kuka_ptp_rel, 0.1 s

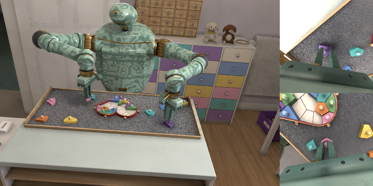R joints 124 39 -106 112 134 -98 27, 469 -159 75, 0 0 -100, 95 -30 0, 13. L joints 109 40 -93 79 131 -111 26, 597 260 59, 0 0 -100, -76 -65 0, 20. Torso joints 235. Base. Camera 1533 108 734, -86 1 -51, -3 100 6

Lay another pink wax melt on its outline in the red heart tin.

R: PTP_REL {A1 -1.62, A2 -1.82, A3 2.27, A4 -0.84, A5 0.35, A6 -1.68, A7 -7.75}
R: GRIP(8.8)
